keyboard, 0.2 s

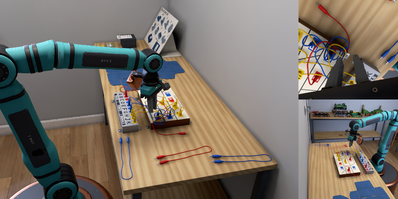R 20 677 1073, 6 100 -3, -51 1 -86, 22. Camera 1604, 0 51 86, 100 -1 0

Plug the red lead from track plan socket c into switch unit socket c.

> d26 f8 s10 k1 q12 l5
